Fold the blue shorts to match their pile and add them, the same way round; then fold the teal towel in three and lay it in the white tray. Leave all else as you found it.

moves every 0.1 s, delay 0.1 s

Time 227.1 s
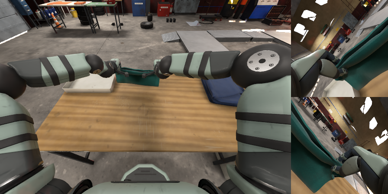C550 R517594382499590544500456590004t513524605i518541605m501541607r489538602e560531293 L461595383500590544500544410006t513475605i518456606m502458606r490461603e416539290 E500550

R498499499500500499500 B504527500
B505536501
B507544501
L498499498 B508551501
B508556500
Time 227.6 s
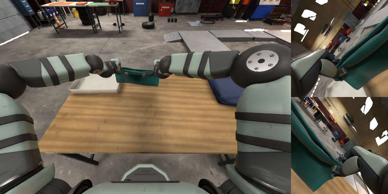C550 R517594382500590544500456590004t513524605i518541605m501541607r489538602e557531294 L461595383500590544500544410006t513475605i518456606m502458606r490461603e413539291 E500550

B509560500
B510562500
B510564501
B509563501
B509561501
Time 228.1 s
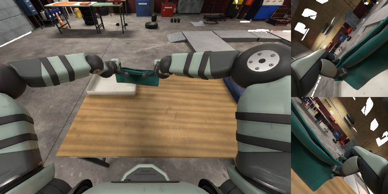C550 R518594382500590544500456590004t513524605i518541605m501541607r489538602e558531293 L462595383500590544500544410006t513475605i518456606m502458606r490461603e414539290 E500550

B509559501
B508553500
B507547500
B506540500
B505532500
